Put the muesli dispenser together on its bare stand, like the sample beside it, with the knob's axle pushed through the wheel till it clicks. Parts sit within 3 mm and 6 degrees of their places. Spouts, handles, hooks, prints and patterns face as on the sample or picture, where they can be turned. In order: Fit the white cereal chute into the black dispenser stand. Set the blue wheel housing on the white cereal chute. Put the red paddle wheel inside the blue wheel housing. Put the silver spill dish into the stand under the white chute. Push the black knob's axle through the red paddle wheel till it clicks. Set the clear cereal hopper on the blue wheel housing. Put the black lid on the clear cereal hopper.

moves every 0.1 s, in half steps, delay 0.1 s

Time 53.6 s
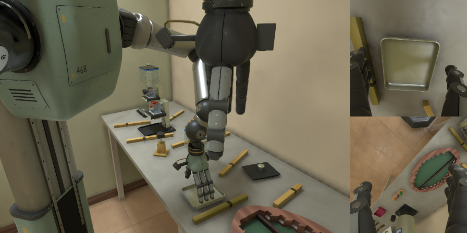C522 R516534328501600500528500596126t500425645i523574647m500574647r477574647e455446286 L514652439500600500457500590126t500575645i523426647m500426647r477425646e522532498

L498534500
L496518500
hold
hold
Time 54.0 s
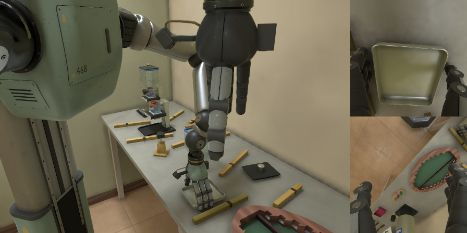C522 R516534328501600500528500596126t500425645i523574647m500574647r477574647e455446286 L514660439500600500457500590126t500575645i523426647m500426647r477425646e522536495

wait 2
Lt500498500i500502500m500502500r500502500
Lt500495500i500506500m500505500r500506500
Lt500492500i500509500m500508500r500509500
Lt500490500i500510500m500510500r500510500
Lt500490500i500510500m500510500r500510500
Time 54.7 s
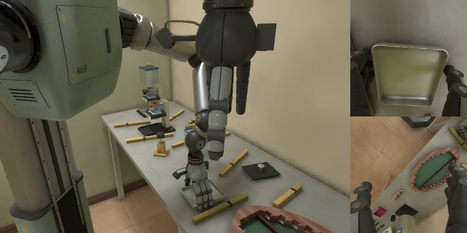C522 R516534328501600500528500596126t500425645i523574647m500574647r477574647e455446286 L513660439500600500457500591121t500571645i523432647m500432647r477432647e522536495

Lt500499501i500500501m500500501r500501500
Lt500492504i500502502m500502502r500503502
Lt500483505i500506502m500506502r500506502
L498496500t500480505i500509502m500509502r500509503
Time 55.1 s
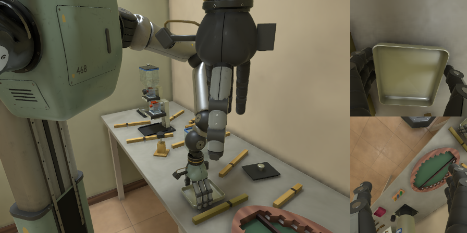C522 R516534328501600500528500596126t500425645i523574647m500574647r477574647e455446286 L513660439500600500457500591118t500570645i523434647m500434647r477435646e522536495

L498482500t500481503i500511501m500510501r500511502
L498462500
L500438500
L498420500m500510502
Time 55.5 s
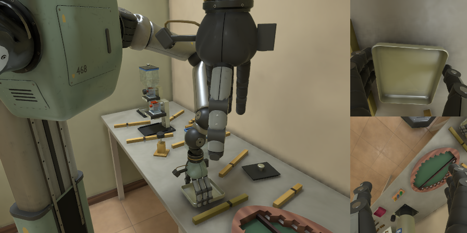C522 R516534328501600500528500596126t500425645i523574647m500574647r477574647e455446286 L513656439500600500458500591115t500568646i523435647m500435647r477435647e522534496

L496408500e506450518
L496402500e508444512
L498398500502500500500e504448516
L498398500e502450516
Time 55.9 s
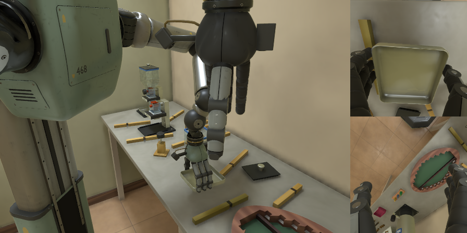C522 R516534328501600500528500596126t500425645i523574647m500574647r477574647e455446286 L513638439500600499458501591115t500568646i523435647m500435647r477435647e522524501

L496404500e502452510
L498410502e500452510
L498430502
L498448500
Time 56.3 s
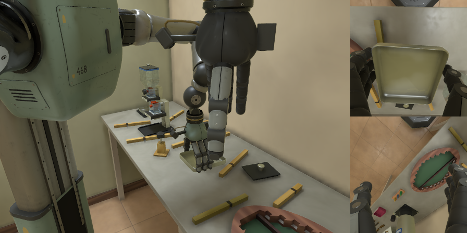C522 R516534328501600500528500596126t500425645i523574647m500574647r477574647e455446286 L514617439500600500458501591115t500568646i523435647m500435647r477435647e522513505

L496472500
hold
hold
hold
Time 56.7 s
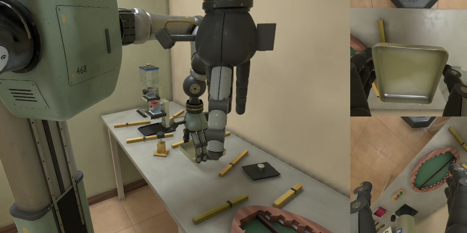C522 R516534328501600500528500596126t500425645i523574647m500574647r477574647e455446286 L513610440500600500457500591115t500568646i523435647m500435647r477435647e521510506

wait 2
L496498498
hold
L498498498
L498498498
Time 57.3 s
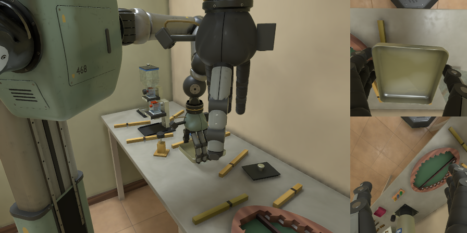C522 R516534328501600500528500596126t500425645i523574647m500574647r477574647e455446286 L513610439500600500457500591115t500568646i523435647m500435647r477435647e522510506

hold
hold
B500500505
B499501513
B499502523
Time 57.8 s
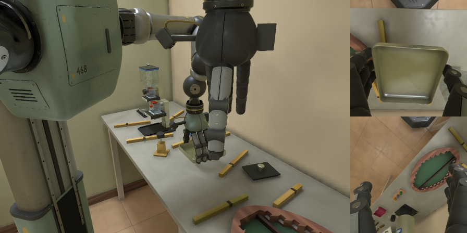C522 R516534328501600500528500596126t500425645i523574647m500574647r477574647e455446286 L513610440500600500457500590115t500568646i523435647m500435647r477435647e521510506

B499503532
B499504541
B498505548
B497506556
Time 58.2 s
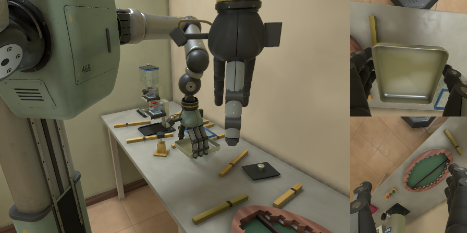C522 R522534339501600500519499598126t500425645i523574647m500574647r477574647e466446291 L509610449500600500449500586115t500568646i523435647m500435647r477435647e511510516

B497506563
B497506569
B497507573
B496507578
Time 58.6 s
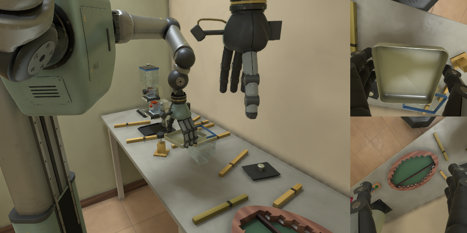C522 R531534362500600500501500600126t500425645i523574647m500574647r477574647e484446304 L498610468500600500434500575115t500568646i523435647m500435647r477435647e488510534

Li500511502r500509501 B496507579
B496508583
B496508583
B496507580
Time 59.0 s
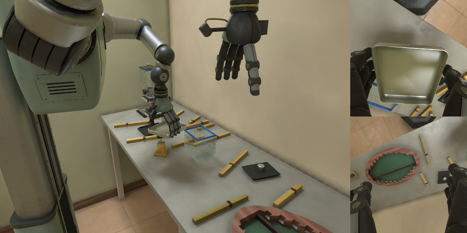C522 R537534393500600501477500597126t500425645i523574647m500574647r477574647e505446326 L479610488500600500418500557115t500568646i523435647m500435647r477435647e453510550

B496507578
B497507576
B497507573
B497506566
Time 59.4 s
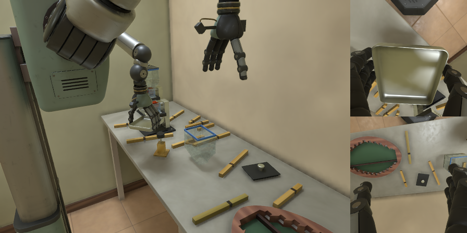C522 R535534425500600500454500589126t500425645i523574647m500574647r477574647e520446352 L456610504500600500407500536115t500568646i523435647m500435647r477435647e416510557

B497506561
B497505555
B498504547
B498503538
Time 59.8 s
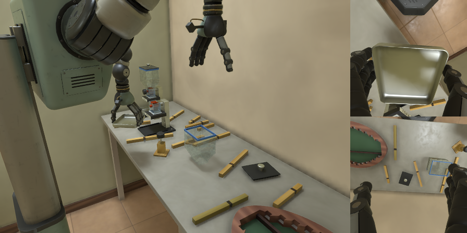C522 R528534449500600500439500579126t500425645i523574647m500574647r477574647e526446375 L436610511500600500402500518115t500568646i523435647m500435647r477435647e386510557

B499503529
B499502520
B500501511
hold
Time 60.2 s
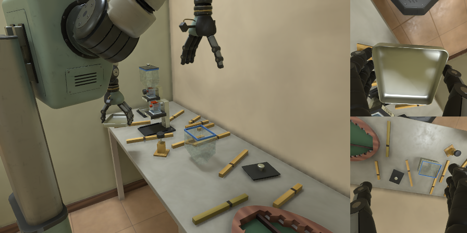C522 R522534460500600500431500573126t500425645i523574647m500574647r477574647e528446386 L425610514500600500400500509115t500568646i523435647m500435647r477435647e372510554

hold
hold
hold
hold
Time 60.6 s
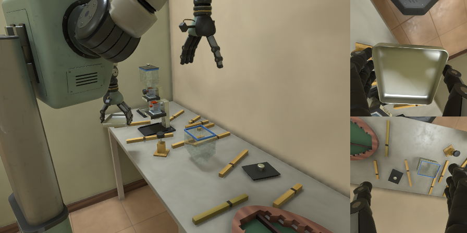C522 R522534461500600501431500572126t500425645i523574647m500574647r477574647e528446387 L425610514500600500400500508115t500568646i523435647m500435647r477435647e371510554

hold
L496500518500508500500
L493506540500516500500
L491516562500526498500
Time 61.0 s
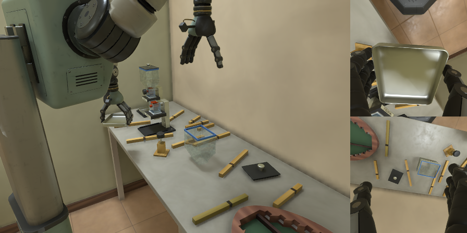C522 R522534461500600501431500572126t500425645i523574647m500574647r477574647e528446387 L424611517500600500401500512115t500568646i523435647m500435647r477435647e370510554

L487526578502532498500
L486538584502536500500t500483503i500512503r500510502
L486546582500538500500
L488552580502538498500
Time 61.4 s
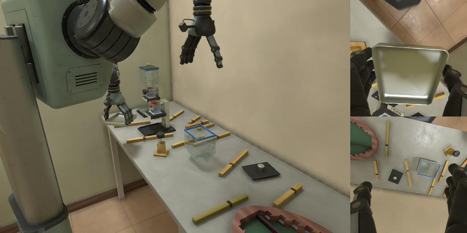C522 R522534461500600501431500572126t500425645i523574647m500574647r477574647e528446387 L421618533500600500406500535115t500568646i523435647m500435647r477435647e360511552

L489554576502538498500e500510498
L489554574502538500500e514510502
L489556574502538500500e518510504
L489560572502538498500
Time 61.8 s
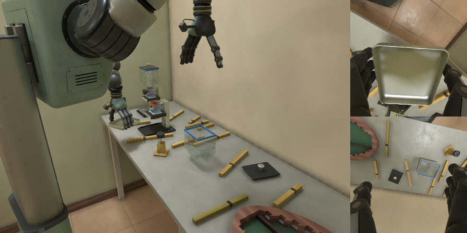C522 R522534461500600501431500572126t500425645i523574647m500574647r477574647e528446387 L419631550499600499420500560115t500568646i523436647m500436647r477436647e359513552

L491558572502538498500
L489556572502538500500
L489552566502536500500
L493540554502528498500
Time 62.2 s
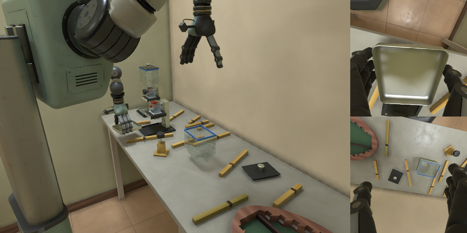C522 R522534461500600501431500572126t500425645i523574647m500574647r477574647e528446387 L416644566499600499440500580115t500568645i523436647m500436647r477436647e365517552

L493528540502520498500
L496512520502512500500
hold
hold
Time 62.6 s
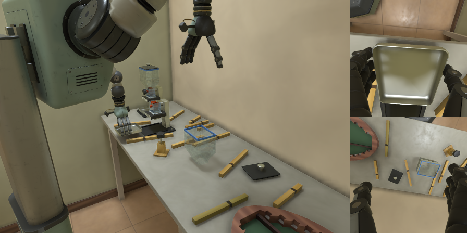C522 R522534461500600501431500572126t500425645i523574647m500574647r477574647e528446387 L415650574500600499451500587115t500568645i523436647m500436647r477436647e370521553

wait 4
L500496498
hold
hold
L506504498498500496500
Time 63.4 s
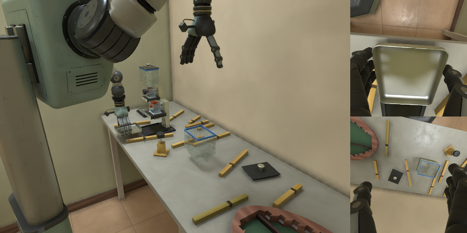C522 R522534461500600501431500572126t500425645i523574647m500574647r477574647e528446387 L415650574500600500451500587115t500568645i523436647m500436647r477436647e370521553

L512512500496500494500
L520510504494500494500
L526506510494500494500
L528504511496500496500
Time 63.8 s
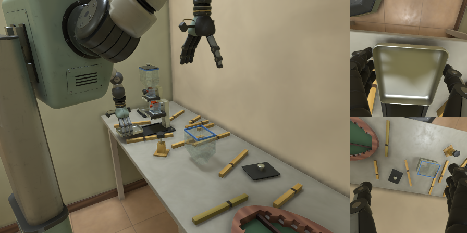C522 R522534461500600501431500572126t500425645i523574647m500574647r477574647e528446387 L417652575503600497451504587115t500568645i523436647m500436647r477436647e372523553

L524508508
L524506508
L520504510
L518500514
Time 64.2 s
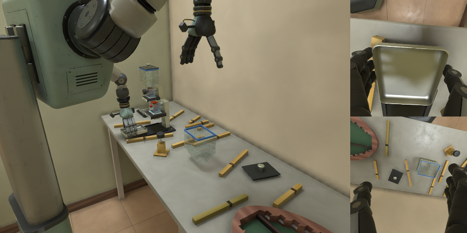C522 R522534461500600501431500572126t500425645i523574647m500574647r477574647e528446387 L423654577504600495451507587115t500568645i523436647m500436647r477436647e378525552

L516498518
L516498516
L518498514504500502500
L520498512
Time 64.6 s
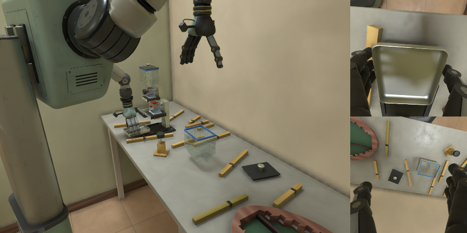C522 R522534461500600501431500572126t500425645i523574647m500574647r477574647e528446387 L427655580504600494452507587115t500568646i523435647m500435647r477435647e383527552

L520500512506498502500
L518500510506498502500
L518500510506498502500
L514498508506498502500
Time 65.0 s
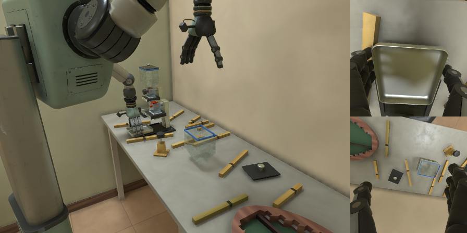C522 R522534461500600501431500572126t500425645i523574647m500574647r477574647e528446387 L431656582502600497452504588115t500568646i523435647m500435647r477435647e388529551

L512498508
hold
hold
hold
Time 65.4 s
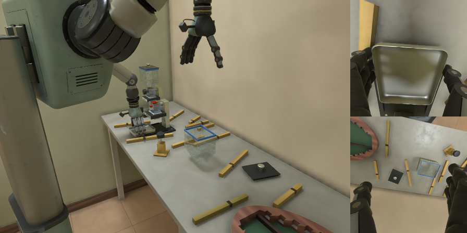C522 R522534461500600501431500572126t500425645i523574647m500574647r477574647e528446387 L434656584501600498452502587115t500568646i523435647m500435647r477435647e392530551

L492486496
L482476492502500500500
L468480483502500500500
L460490475
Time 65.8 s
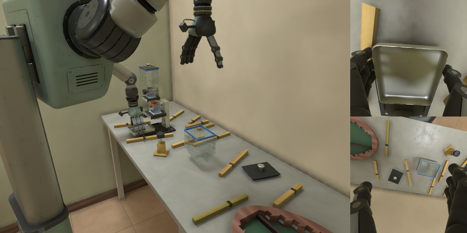C522 R522534461500600501431500572126t500425645i523574647m500574647r477574647e528446387 L432654583501600499452501588115t500568646i523435647m500435647r477435647e389527552

L457496473
L459496473
L459498473502500500500
L459498473502500502500
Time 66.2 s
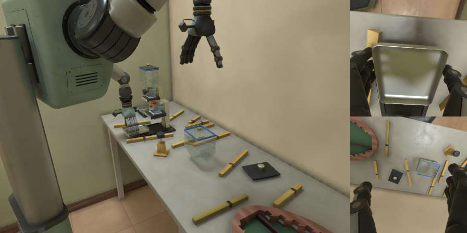C522 R522534461500600501431500572126t500425645i523574647m500574647r477574647e528446387 L423653578501600500452501587115t500568646i523435647m500435647r477435647e379525553

L462496475
L470496481
L484496488
hold
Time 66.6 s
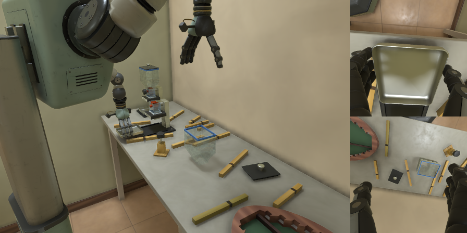C522 R522534461500600501431500572126t500425645i523574647m500574647r477574647e528446387 L416653574500600500452500587115t500568646i523435647m500435647r477435647e371524552

L500496498
hold
L502498498
L512498502498500498500e520500502
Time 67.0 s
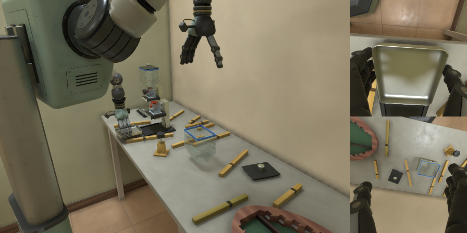C522 R522534461500600501431500572126t500425645i523574647m500574647r477574647e528446387 L415653574500600500452500588115t500568646i523435647m500435647r477435647e370523552

L522500506494500496500
L530500513492500494500
L530504513492500496500
L530506513
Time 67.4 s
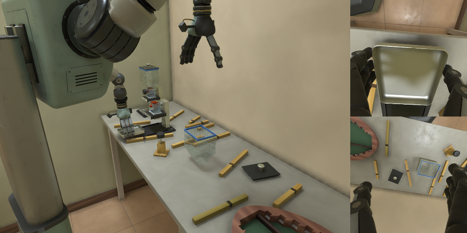C522 R522534461500600501431500572126t500425645i523574647m500574647r477574647e528446387 L419654575503600496452504587115t500568646i523435647m500435647r477435647e374524552

L524508510500500498500
L522506508
L520504510
L518500514
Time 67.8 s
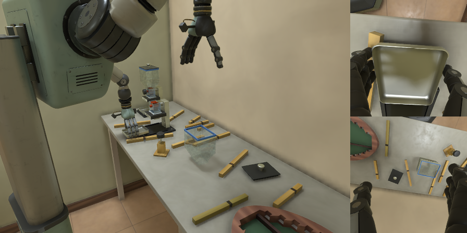C522 R522534461500600501431500572126t500425645i523574647m500574647r477574647e528446387 L425656578504600494452507587115t500568646i523435647m500435647r477435647e381527552

L516498516
L516498514502500500500
L518498514504498500500
L520498512506498502500
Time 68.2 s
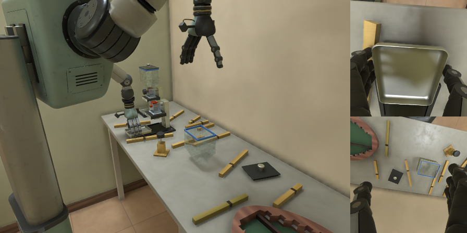C522 R522534461500600501431500572126t500425645i523574647m500574647r477574647e528446387 L428657581504600494452507587115t500568646i523435647m500435647r477435647e386529551

L522500512506500502500
L520500512506500502500
L520500512
L514500508504498500500
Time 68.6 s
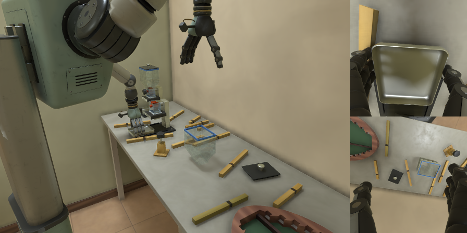C522 R522534461500600501431500572126t500425645i523574647m500574647r477574647e528446387 L433657583502600497452503588115t500568646i523435647m500435647r477435647e391530551

L512498508504498500500
L508500506
hold
L500498502
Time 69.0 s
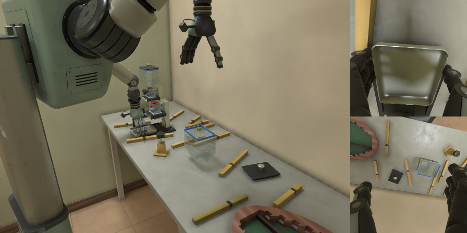C522 R522534461500600501431500572126t500425645i523574647m500574647r477574647e528446387 L435658584501600499451501587115t500568646i523435647m500435647r477435647e394531550

hold
L500498498500500500500
hold
hold
hold
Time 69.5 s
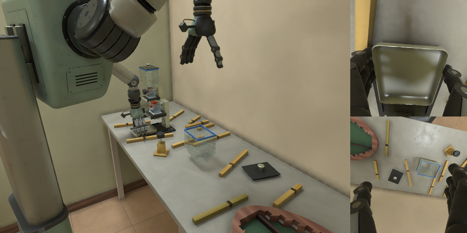C522 R522534461500600501431500572126t500425645i523574647m500574647r477574647e528446387 L436658585501600499452501587115t500568646i523435647m500435647r477435647e394531550

hold
L498496498
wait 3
L500498498t500488503i500509502m500508502r500509502
Lt500496501i500503501m500503501r500503501
Lt500501500i500499500m500499500r500499500
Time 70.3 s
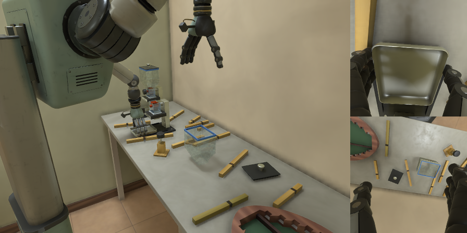C522 R522534461500600501431500572126t500425645i523574647m500574647r477574647e528446387 L436658585501600499452501587115t500568645i523435647m500435647r477435647e394531550

hold
Li500499500m500499500r500499500
Lt500501500i500499500m500499500r500499500
Lt500502500i500497500m500497500r500497500
Lt500504501i500494500m500494500r500494500
Lt500505500m500494500r500494500
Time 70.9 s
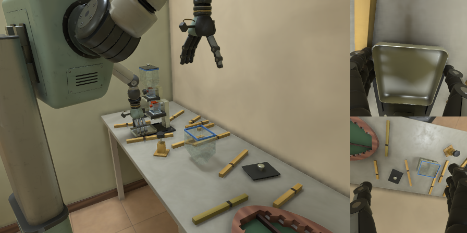C522 R522534461500600501431500572126t500425645i523574647m500574647r477574647e528446387 L436658585501600499451501587122t500571645i523431647m500431647r477431646e394531550

hold
L496496496i500499500
L482492490
L466490481
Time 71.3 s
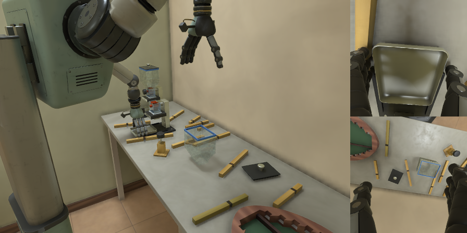C522 R522534461500600501431500572126t500425645i523574647m500574647r477574647e528446387 L435657584501600499451501587126t500576645i523427647m500426647r477426646e394531550

L449490473
L441492469
L436494475502500500500
L438496487504500502500
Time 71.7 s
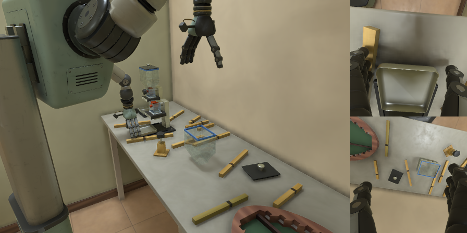C522 R522534461500600501431500572126t500425645i523574647m500574647r477574647e528446387 L424656579501600500451501587126t500576645i523426647m500426647r477426646e382528552

L446500513506500504500
L461502537508500506500
L489502546508500506500
L515500540506500504500
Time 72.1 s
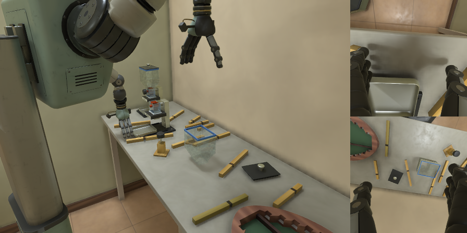C522 R522534461500600501431500572126t500425645i523574647m500574647r477574647e528446387 L414656584498600504452495587126t500576645i523426647m500426647r477426646e375526552

L533498531
L542496525
L542496521
L542496521
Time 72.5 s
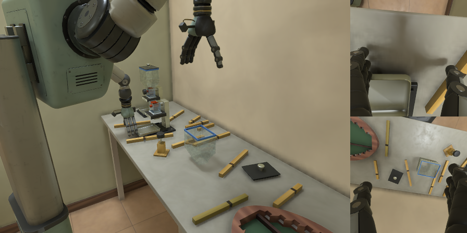C522 R522534461500600501431500572126t500425645i523574647m500574647r477574647e528446387 L421657591497600506452493587126t500576645i523426647m500426647r477425646e383529552

L538496519r500501501
L534496515
L520496508
hold
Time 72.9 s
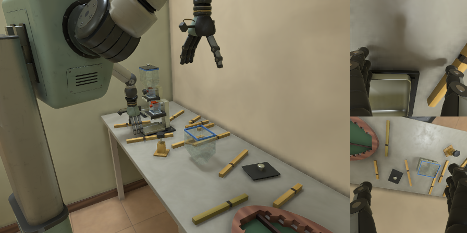C522 R522534461500600501431500572126t500425645i523574647m500574647r477574647e528446387 L428657595497600506452493587126t500576645i523426647m500426647r477426647e393532550

L500498498
hold
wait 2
L502498498
L506496500
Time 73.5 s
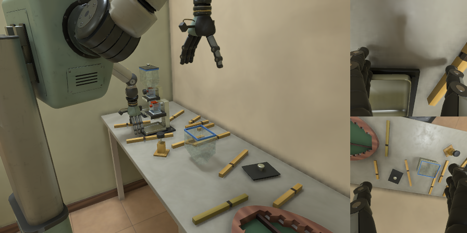C522 R522534461500600501431500572126t500425645i523574647m500574647r477574647e528446387 L429657595497600506452493587126t500576645i523426647m500426647r477426647e394532550

L510496502r500501500
L510496502
L510496500r500500499
L508496500
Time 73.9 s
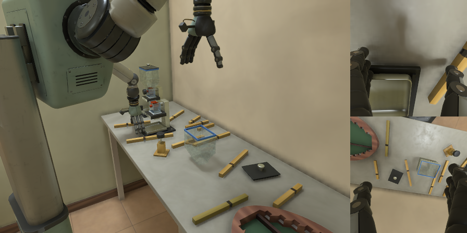C522 R522534461500600501431500572126t500425645i523574647m500574647r477574647e528446387 L430656596496600506452493587126t500576645i523426647m500426647r477427647e396533549

L498498498
L498496496
Lr500499500
hold
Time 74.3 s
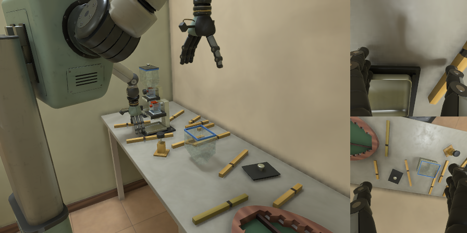C522 R522534461500600501431500572126t500425645i523574647m500574647r477574647e528446387 L430656596497600506452493588126t500576645i523426647m500426647r477427646e396533549

Lr500498500
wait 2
L500498498
hold
L498496496t500498500i500501500m500502500r500501500
L484490488t500495500i500505500m500505500r500505500
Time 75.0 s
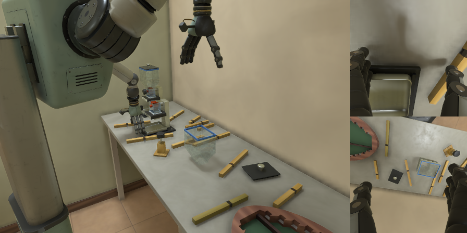C522 R522534461500600501431500572126t500425645i523574647m500574647r477574647e528446387 L430656596497600506452493587126t500576645i523426647m500426647r477426647e396533549

L466482479t500492500i500508500m500508500r500508500
L457466467500498500500t500490500i500510500m500510500r500510500
L461454457500496500500t500490499i500510499m500510499r500510499
L479444452498494500500t500492499i500510499m500510499r500510499
